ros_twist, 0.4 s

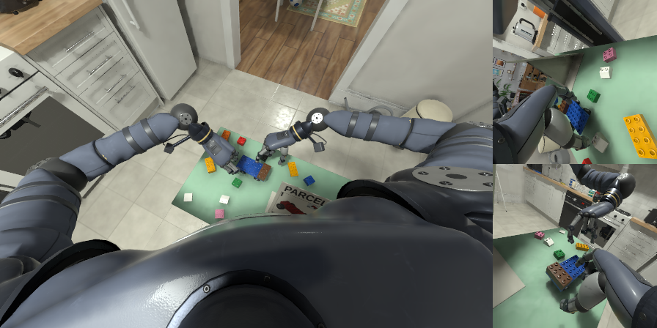R 335 -152 77, -26 25 -93, 23 95 19, 51, tips 15 1 124, 15 92 125, 6 44 74, -10 40 66, -21 39 60. L 359 -2 96, 14 -32 -94, 91 41 -1, 78, tips 15 0 124, 23 -93 125, 7 -93 125, -10 -40 66, -21 -39 60. Base. Head -13 67. Camera 106 -13 654, 38 -8 -92, -22 -98 0

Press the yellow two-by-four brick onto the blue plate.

right_twist: {linear: {x: -0.001, y: -0.002, z: -0.004}, angular: {x: 0.00, y: 0.00, z: 0.00}}
right_gripper: {position: 0.052}
right_thumb: {thumb_x: 0.000, thumb_y: 0.000, thumb_z: 0.000}
right_index: {index_x: 0.000, index_y: 0.000, index_z: 0.000}
right_middle: {middle_x: 0.000, middle_y: 0.000, middle_z: 0.000}
right_ring: {ring_x: 0.000, ring_y: 0.000, ring_z: 0.000}
right_little: {little_x: 0.000, little_y: 0.000, little_z: 0.000}
left_twist: {linear: {x: 0.074, y: 0.173, z: -0.059}, angular: {x: -0.04, y: -0.02, z: -0.64}}
left_gripper: {position: 0.078}
left_thumb: {thumb_x: 0.000, thumb_y: 0.000, thumb_z: 0.000}
left_index: {index_x: 0.000, index_y: 0.000, index_z: 0.000}
left_middle: {middle_x: 0.000, middle_y: 0.000, middle_z: 0.000}
left_ring: {ring_x: 0.000, ring_y: 0.000, ring_z: 0.000}
left_little: {little_x: 0.000, little_y: 0.000, little_z: 0.000}
cmd_vel: {linear: {x: 0.000, y: 0.000}, angular: {z: 0.000}}
head: {pan: 0.00, tilt: 0.00}
